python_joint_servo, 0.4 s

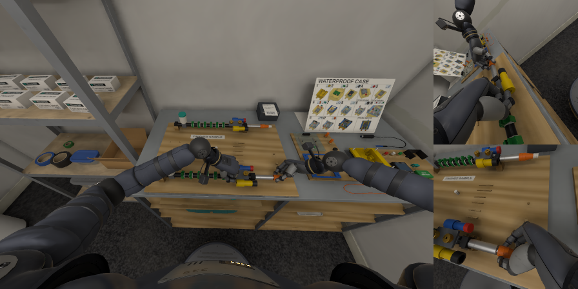R joints 54 73 -84 104 100 -38 40, 431 -251 50, -36 65 -67, 88 0 -48, 8, tips 15 31 124, 16 64 125, 6 45 63, -10 43 56, -22 41 51. L joints 42 23 -62 104 63 -67 -27, 417 -41 61, 4 -2 -100, 0 100 -2, 0, tips 35 -65 102, 21 -42 64, 6 -41 64, -10 -37 59, -22 -37 55. Torso joints 783. Base. Head 2 50. Camera 125 4 630, 64 2 -77, 3 -100 0
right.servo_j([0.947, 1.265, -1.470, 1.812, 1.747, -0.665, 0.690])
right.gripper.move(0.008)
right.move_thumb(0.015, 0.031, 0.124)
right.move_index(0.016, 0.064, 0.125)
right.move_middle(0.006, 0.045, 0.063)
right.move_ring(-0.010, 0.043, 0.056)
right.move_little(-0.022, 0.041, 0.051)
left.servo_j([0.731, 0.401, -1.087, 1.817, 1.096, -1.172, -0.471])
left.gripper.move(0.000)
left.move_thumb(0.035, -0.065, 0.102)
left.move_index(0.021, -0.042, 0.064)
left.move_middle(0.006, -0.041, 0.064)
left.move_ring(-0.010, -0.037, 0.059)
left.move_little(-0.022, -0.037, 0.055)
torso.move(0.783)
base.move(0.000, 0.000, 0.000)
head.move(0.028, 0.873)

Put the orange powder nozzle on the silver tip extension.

right.servo_j([1.033, 1.052, -1.463, 1.484, 1.955, -1.176, 0.751])
right.gripper.move(0.000)
right.move_thumb(0.017, 0.041, 0.121)
right.move_index(0.017, 0.055, 0.122)
right.move_middle(0.006, 0.044, 0.063)
right.move_ring(-0.011, 0.043, 0.056)
right.move_little(-0.021, 0.041, 0.051)
left.servo_j([0.734, 0.387, -1.100, 1.789, 1.091, -1.184, -0.471])
left.move_thumb(0.035, -0.066, 0.102)
left.move_index(0.021, -0.042, 0.063)
left.move_middle(0.005, -0.043, 0.069)
left.move_little(-0.021, -0.038, 0.055)
head.move(0.030, 0.873)
